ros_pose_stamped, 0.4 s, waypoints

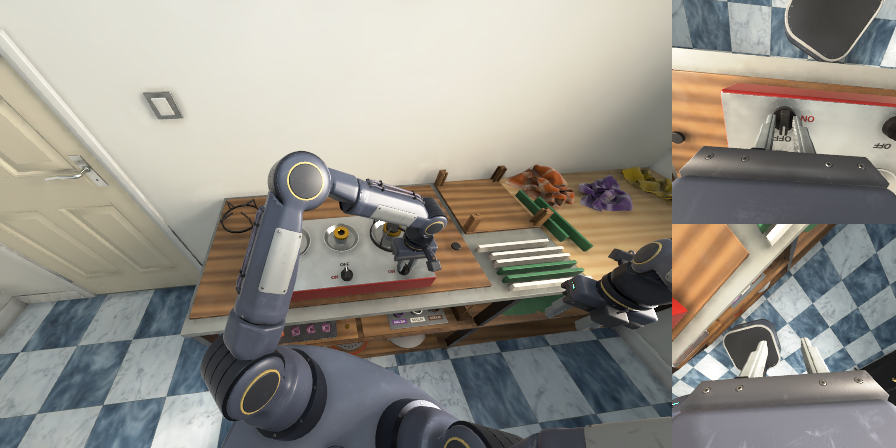R 384 -410 1025, 0 0 -100, -17 -99 0, 48. L 456 -59 945, 1 0 -100, -43 90 0, 24. Base. Head 19 48. Camera 47 24 1546, 63 22 -75, 33 -95 0
right_pose: {position: {x: 0.3838, y: -0.4102, z: 1.0251}, orientation: {x: -0.997, y: 0.084, z: 0.000, w: 0.002}}
right_gripper: {position: 0.0479}
left_pose: {position: {x: 0.4563, y: -0.0591, z: 0.9453}, orientation: {x: -0.219, y: 0.976, z: -0.001, w: 0.002}}
left_gripper: {position: 0.0237}
base: {forward: 0.0000, left: 0.0000, turn_left: 0.000}
head: {pan: 0.332, tilt: 0.845}

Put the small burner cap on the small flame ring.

right_pose: {position: {x: 0.3871, y: -0.4083, z: 1.0226}, orientation: {x: -0.996, y: 0.084, z: -0.001, w: 0.001}}
left_pose: {position: {x: 0.4563, y: -0.0593, z: 0.9479}, orientation: {x: -0.219, y: 0.976, z: -0.001, w: 0.002}}
base: {forward: 0.0000, left: 0.0001, turn_left: 0.000}
head: {pan: 0.330, tilt: 0.845}
